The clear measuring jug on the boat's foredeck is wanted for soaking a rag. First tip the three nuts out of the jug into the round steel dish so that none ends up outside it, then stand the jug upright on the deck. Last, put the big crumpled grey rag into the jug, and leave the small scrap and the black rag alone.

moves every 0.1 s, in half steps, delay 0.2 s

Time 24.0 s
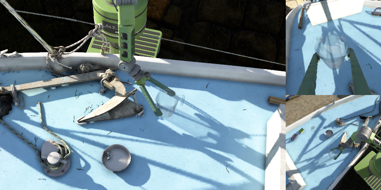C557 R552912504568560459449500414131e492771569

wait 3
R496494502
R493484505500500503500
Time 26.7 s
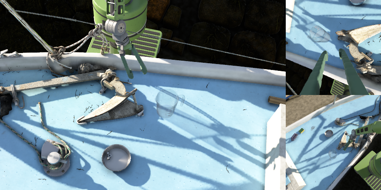C557 R511879534536592483407532480054e481728608

R448504522515532510500
R448504522515532510500
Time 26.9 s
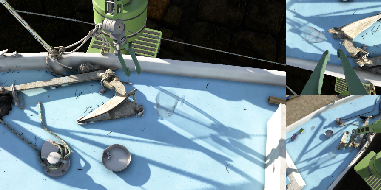C557 R503880536530594486405530498036e480728610

R446504520515534510500
R446506520514534512500
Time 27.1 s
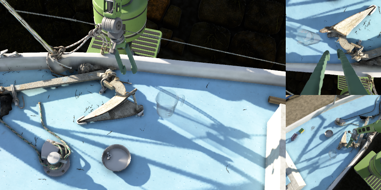C557 R497880539525596488404527512036e479727611

R448506522513534513500
R448504522511534515500
